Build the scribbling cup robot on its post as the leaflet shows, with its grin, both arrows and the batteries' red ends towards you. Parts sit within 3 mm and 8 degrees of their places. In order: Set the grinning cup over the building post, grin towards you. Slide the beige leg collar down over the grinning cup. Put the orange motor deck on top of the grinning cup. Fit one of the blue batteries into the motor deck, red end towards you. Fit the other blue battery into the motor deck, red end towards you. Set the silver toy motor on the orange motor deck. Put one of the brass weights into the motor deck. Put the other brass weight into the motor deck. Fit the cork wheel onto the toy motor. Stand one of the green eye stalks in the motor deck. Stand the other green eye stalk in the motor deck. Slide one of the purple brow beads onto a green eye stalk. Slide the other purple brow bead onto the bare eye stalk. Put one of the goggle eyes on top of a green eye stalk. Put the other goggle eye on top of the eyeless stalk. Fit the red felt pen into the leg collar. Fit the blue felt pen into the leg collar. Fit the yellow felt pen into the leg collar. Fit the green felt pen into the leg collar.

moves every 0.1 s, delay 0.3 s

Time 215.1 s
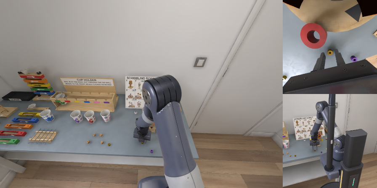C540 R500694345500600500598500479032e512556318

hold
R500499500500500500468
hold
hold
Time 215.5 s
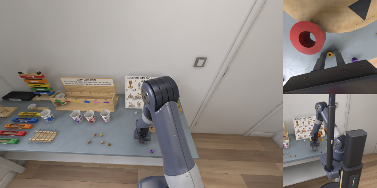C540 R500695345500600500598500479032e512557319

R501500499
hold
hold
hold
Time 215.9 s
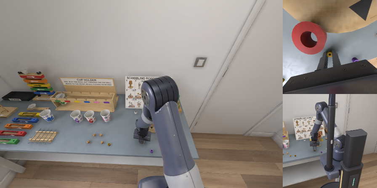C540 R500695345500600500598500479016e512557319

hold
R501493499
R501484499
R501471500
R501460501
R502453502
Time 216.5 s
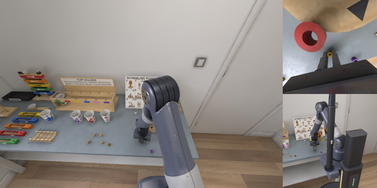C540 R500691345500600500598500479016e513555316

R502449504
R503449506
R505449509
R507451515
